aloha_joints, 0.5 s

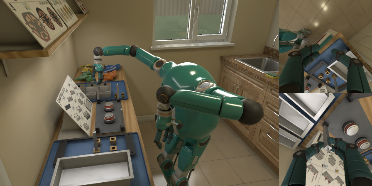R joints 67 98 -48 89 -74 84 71, 462 -487 187, 18 11 -98, -50 86 1, 9, tips 0 -13 145, 12 14 146, -12 13 146. L joints 82 99 -54 122 -71 94 73, 357 347 199, 0 1 -100, 89 47 0, 31, tips 0 25 145, 12 -24 147, -12 -24 147. Torso joints 471. Base. Camera 724 942 775, -36 -83 -43, -92 40 -1
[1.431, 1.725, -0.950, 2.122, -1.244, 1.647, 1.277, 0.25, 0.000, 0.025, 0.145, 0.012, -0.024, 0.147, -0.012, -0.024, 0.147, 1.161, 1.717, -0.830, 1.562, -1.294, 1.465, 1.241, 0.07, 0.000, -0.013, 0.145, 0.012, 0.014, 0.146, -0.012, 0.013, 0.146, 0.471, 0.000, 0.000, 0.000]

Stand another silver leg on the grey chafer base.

[1.431, 1.725, -0.951, 2.122, -1.244, 1.646, 1.276, 0.25, 0.000, 0.024, 0.145, 0.012, -0.024, 0.147, -0.012, -0.023, 0.147, 1.147, 1.706, -0.833, 1.559, -1.288, 1.453, 1.204, 0.00, 0.000, -0.005, 0.141, 0.012, 0.007, 0.144, -0.012, 0.007, 0.144, 0.471, 0.000, 0.000, 0.000]
